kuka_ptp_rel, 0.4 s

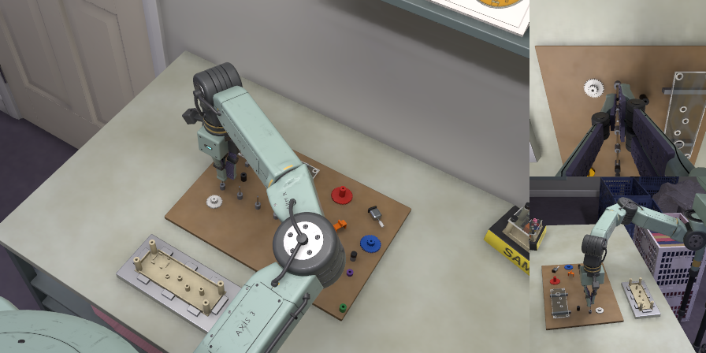R joints 6 108 -94 78 -71 90 -27, 720 329 73, 0 0 -100, 99 14 0, 2. Torso joints 600. Base. Camera 148 -277 1148, 46 40 -80, 66 -75 1

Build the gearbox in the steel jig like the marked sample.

PTP_REL {A1 4.86, A2 2.94, A3 7.44, A4 9.11, A5 2.39, A6 4.19, A7 6.36}
GRIP(0.1)
